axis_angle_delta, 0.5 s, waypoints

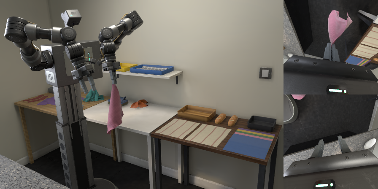R 576 -211 1312, 32 10 -94, 90 29 34, 46. L 466 28 1285, 26 -8 -96, -15 98 -12, 2. Base. Camera 1674 -862 1645, -71 65 -29, 69 73 -6

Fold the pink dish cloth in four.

right position: 0.0 0.0 0.0
left position: 0.0 0.0 0.0; rotation: -0.19 0.20 -0.96 0.1; gripper: 0.0
base: 0.0 0.0 0.0
